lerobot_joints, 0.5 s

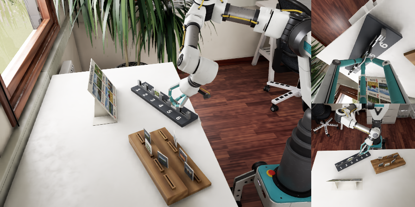R joints 113 25 -110 107 -110 99 -135, 576 -156 66, 36 -50 -79, 81 58 0, 0, tips 0 -8 199, 4 2 200, -5 2 199. Torso joints 212. Camera 647 819 744, 1 -82 -57, -100 2 -5
{"j1.pos": 113.5, "j2.pos": 25.4, "j3.pos": -110.4, "j4.pos": 106.8, "j5.pos": -109.9, "j6.pos": 99.3, "j7.pos": -135.3, "grip.pos": 0, "thumb_x.pos": 0.0, "thumb_y.pos": -8.4, "thumb_z.pos": 199.3, "index_x.pos": 4.4, "index_y.pos": 2.0, "index_z.pos": 199.5, "middle_x.pos": -5.0, "middle_y.pos": 2.4, "middle_z.pos": 199.1, "t1.pos": 212.3}

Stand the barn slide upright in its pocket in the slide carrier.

{"j1.pos": 112.9, "j2.pos": 25.3, "j3.pos": -110.7, "j4.pos": 106.7, "j5.pos": -110.4, "j6.pos": 98.9, "j7.pos": -135.0, "grip.pos": 2, "thumb_x.pos": 0.0, "thumb_y.pos": 2.5, "thumb_z.pos": 195.7, "index_x.pos": -3.8, "index_y.pos": -7.5, "index_z.pos": 195.0, "middle_x.pos": 0.9, "middle_y.pos": -5.8, "middle_z.pos": 195.6, "t1.pos": 212.3}
